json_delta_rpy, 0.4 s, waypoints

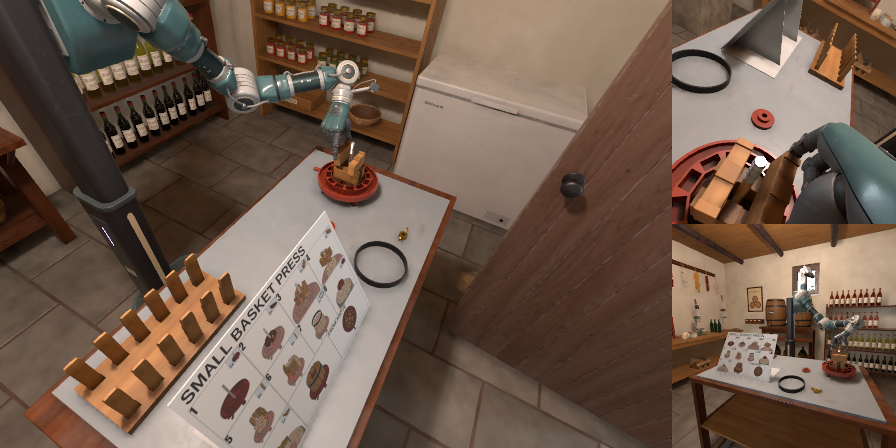R 402 -486 967, 1 -23 -97, -100 0 0, 55, tips 16 -1 125, 15 94 126, 6 45 63, -10 43 56, -22 42 51. Base. Camera -419 -841 1549, 64 27 -72, 46 -88 8

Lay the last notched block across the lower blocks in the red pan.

{"arm": {"position": {"x": 2.8, "y": -5.3, "z": -12.0}, "rotation": {"roll": -1.1, "pitch": 1.0, "yaw": 0.8}, "grip": 0.42, "thumb": {"thumb_x": 0.6, "thumb_y": 30.9, "thumb_z": -0.9}, "index": {"index_x": 2.1, "index_y": -29.1, "index_z": 0.0}, "middle": {"middle_x": 0.0, "middle_y": -0.7, "middle_z": -0.4}, "ring": {"ring_x": 0.4, "ring_y": -1.1, "ring_z": 1.0}, "little": {"little_x": 1.1, "little_y": -1.8, "little_z": 1.4}}, "base": {"forward": 0.5, "left": 0.1, "turn_left": 0.0}}
